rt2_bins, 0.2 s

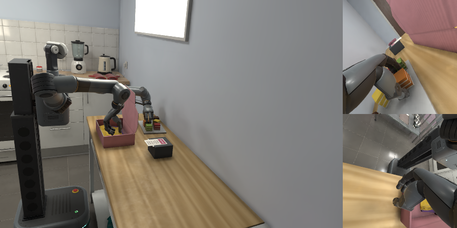R 358 -378 946, 37 -7 -93, -83 42 -36, 26, tips 17 25 123, 25 68 124, 6 68 124, -15 69 121. L 645 -20 840, -2 -30 -95, 6 95 -30, 57, tips 17 -10 124, 27 -84 125, 6 -84 125, -13 -40 67. Base. Camera 137 -1598 1478, 38 87 -32, 92 -37 9

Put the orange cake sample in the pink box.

0 128 128 128 128 128 128 186 128 128 128 128 128 128 128 128 128 128 128 128 128 128 128 128 128 128 124 128 124 128 128 132 128 128 132 128 128 128 128 128 128 128
